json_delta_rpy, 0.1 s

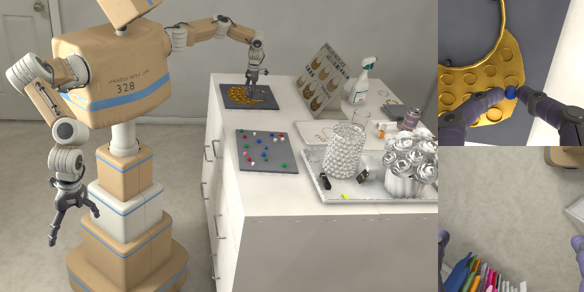R 405 -524 177, 0 0 -100, 0 100 0, 126, tips 0 -74 146, 0 74 147. L 160 718 60, 0 -1 -100, 85 -53 0, 11, tips 0 14 146, 0 -14 147. Base. Camera 1188 -994 1071, -47 68 -56, 78 62 9

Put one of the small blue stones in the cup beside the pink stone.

{"left": {"position": {"x": -17.6, "y": 14.9, "z": -0.6}, "rotation": {"roll": -0.2, "pitch": -0.2, "yaw": 0.6}, "grip": 0.00}}
